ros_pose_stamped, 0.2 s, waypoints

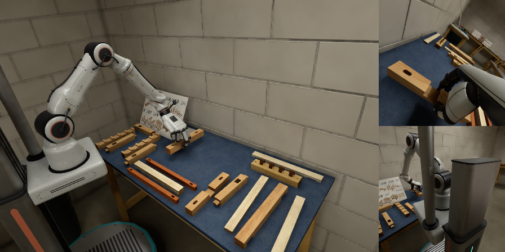R 635 13 74, 1 -1 -100, 20 -98 1, 34, tips 21 39 176, 33 94 177, 9 94 177, -14 60 80, -31 60 72. Base. Camera 96 -1011 804, 45 76 -47, 83 -55 -10
pose: {position: {x: 0.6351, y: 0.0129, z: 0.0737}, orientation: {x: 0.995, y: 0.102, z: 0.005, w: 0.004}}
gripper: {position: 0.0336}
thumb: {thumb_x: 0.0214, thumb_y: 0.0395, thumb_z: 0.1757}
index: {index_x: 0.0331, index_y: 0.0945, index_z: 0.1774}
middle: {middle_x: 0.0088, middle_y: 0.0944, middle_z: 0.1769}
ring: {ring_x: -0.0140, ring_y: 0.0600, ring_z: 0.0796}
little: {little_x: -0.0312, little_y: 0.0597, little_z: 0.0725}
base: {forward: 0.0000, left: 0.0000, turn_left: 0.000}

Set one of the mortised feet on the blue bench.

pose: {position: {x: 0.6111, y: -0.0217, z: 0.0729}, orientation: {x: 0.994, y: 0.110, z: 0.004, w: 0.004}}
gripper: {position: 0.0192}
thumb: {thumb_x: 0.0246, thumb_y: 0.0733, thumb_z: 0.1638}
index: {index_x: 0.0309, index_y: 0.0767, index_z: 0.1722}
middle: {middle_x: 0.0081, middle_y: 0.0778, middle_z: 0.1708}
ring: {ring_x: -0.0141, ring_y: 0.0603, ring_z: 0.0792}
little: {little_x: -0.0307, little_y: 0.0597, little_z: 0.0725}
